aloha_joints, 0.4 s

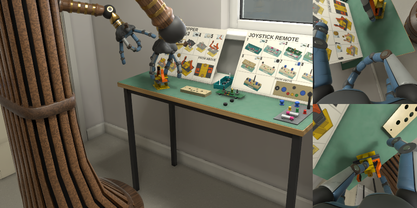R joints 22 37 -78 85 36 -93 -126, 613 20 80, 0 0 -100, -100 -2 0, 70, tips 0 5 176, 95 0 179, 0 95 179, -94 0 179. L joints 76 59 -108 95 86 -49 39, 657 286 147, 26 -56 -79, -91 -43 0, 0, tips 0 8 162, 131 0 169, 0 -8 162, -131 0 169. Torso joints 491. Base. Camera -637 -1315 629, 61 70 -37, 74 -67 -6
[1.320, 1.031, -1.886, 1.651, 1.503, -0.852, 0.680, 0.00, 0.000, 0.008, 0.162, 0.131, 0.000, 0.169, 0.000, -0.008, 0.162, -0.131, 0.000, 0.169, 0.387, 0.641, -1.353, 1.479, 0.624, -1.617, -2.203, 0.36, 0.000, 0.005, 0.176, 0.095, 0.000, 0.179, 0.000, 0.095, 0.179, -0.094, 0.000, 0.179, 0.491, 0.000, 0.000, 0.000]

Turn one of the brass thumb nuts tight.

[1.320, 1.031, -1.885, 1.650, 1.505, -0.853, 0.679, 0.00, 0.000, 0.007, 0.161, 0.131, 0.000, 0.168, 0.000, -0.006, 0.161, -0.131, 0.000, 0.169, 0.310, 0.512, -1.142, 1.468, 0.465, -1.680, -1.436, 0.38, 0.000, 0.000, 0.179, 0.095, 0.001, 0.179, 0.000, 0.094, 0.179, -0.095, 0.000, 0.178, 0.490, 0.000, 0.000, 0.000]
